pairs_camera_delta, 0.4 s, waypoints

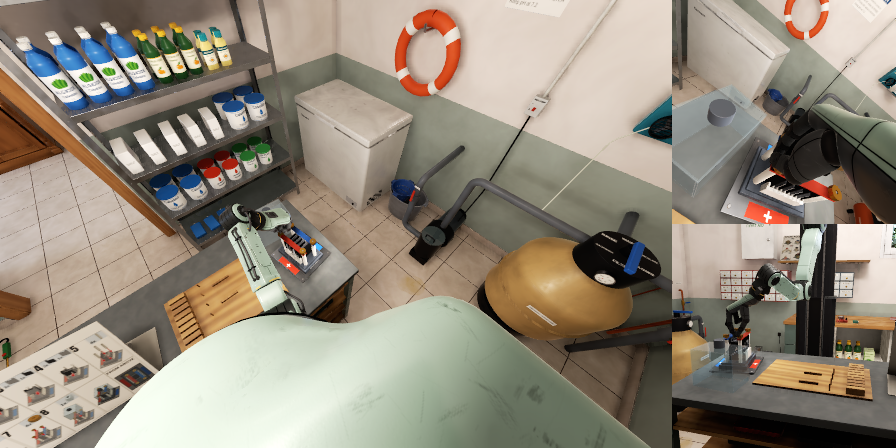R -232 28 928, 0 56 83, 72 -57 39, 0, tips 32 53 145, 30 66 150, 8 71 149, -14 52 67. Base. Camera 940, 0 -58 -82

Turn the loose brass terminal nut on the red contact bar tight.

position x=+2 y=+8 z=+0 rotation rx=-1.1 ry=+0.2 rz=-0.3 grip=+34 thumb thumb_x=-13 thumb_y=-27 thumb_z=+4 index index_x=+0 index_y=+15 index_z=+0 middle middle_x=+0 middle_y=+12 middle_z=+0 ring ring_x=+0 ring_y=-3 ring_z=+12 | base forward=+0 left=+0 turn_left=+0.1
